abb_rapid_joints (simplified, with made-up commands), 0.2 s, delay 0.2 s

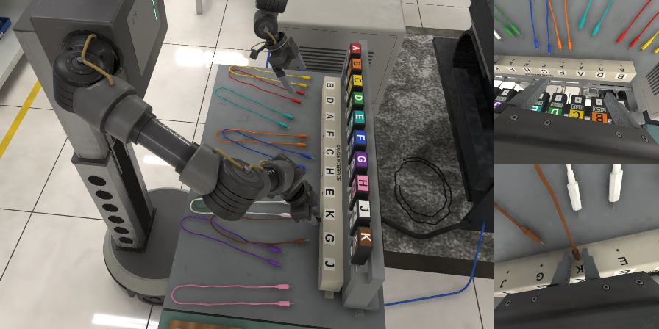R joints 72 27 -117 82 -33 -35 138, 612 -223 45, 50 0 -87, 1 100 0, 22. L joints 91 33 -114 122 -57 -42 157, 527 177 226, 53 -14 -84, 25 97 0, 110. Torso joints 929. Base. Camera 473 -879 1178, -6 59 -81, 99 11 1
T_ROB_R: MoveAbsJ [71.5,26.6,-116.7,81.9,-33.1,-35.2,137.6], v10, fine, tool0;
T_ROB_R: g_MoveTo 22.0;
T_ROB_L: MoveAbsJ [91.3,32.8,-113.5,122.0,-56.8,-41.9,156.5], v10, fine, tool0;
T_ROB_L: g_MoveTo 110.0;
Set_torso [928.7];
Set_base [0.0,0.0,0.0];

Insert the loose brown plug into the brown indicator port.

T_ROB_R: MoveAbsJ [74.9,34.0,-116.1,95.6,-36.0,-39.5,137.6], v300, fine, tool0;
T_ROB_L: MoveAbsJ [91.4,32.7,-113.6,122.1,-57.0,-42.0,156.8], v10, fine, tool0;
Set_base [0.1,0.0,0.0];
